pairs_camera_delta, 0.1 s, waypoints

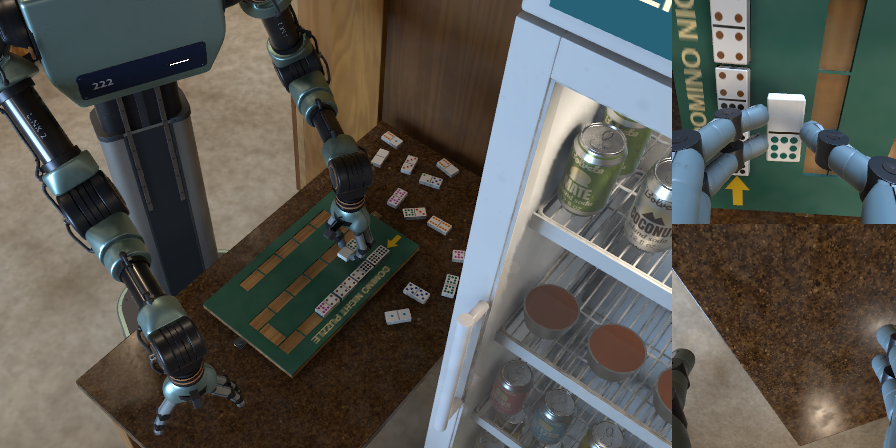R -244 333 1384, 0 62 78, 91 -33 26, 126, tips 0 -75 146, 12 74 147, -12 74 147. L 29 50 1678, 0 63 78, -78 -49 40, 21, tips 0 20 145, 12 -18 146, -12 -18 147. Base. Camera 1398, 0 -63 -78

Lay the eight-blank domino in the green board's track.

R: position x=+0 y=+1 z=+0 rotation rx=-0.1 ry=+0.1 rz=+0.0 index index_x=+0 index_y=+0 index_z=+0 middle middle_x=+0 middle_y=+0 middle_z=+0 | L: position x=-29 y=-24 z=+9 rotation rx=+0.2 ry=+0.6 rz=+1.0 grip=-15 thumb thumb_x=+0 thumb_y=-11 thumb_z=-4 index index_x=+0 index_y=+9 index_z=-3 middle middle_x=+0 middle_y=+9 middle_z=-3 | base forward=+0 left=+0 turn_left=+0.0
